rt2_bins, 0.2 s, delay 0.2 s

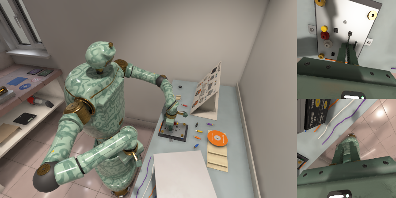R 389 -309 134, 0 1 -100, -50 -86 0, 18. L 504 33 38, -1 0 -100, 0 -100 0, 7. Base. Camera 617 -654 857, -27 73 -63, 95 31 -5

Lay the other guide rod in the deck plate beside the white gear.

0 128 128 128 128 128 128 213 128 135 141 128 125 139 235 128 128 128
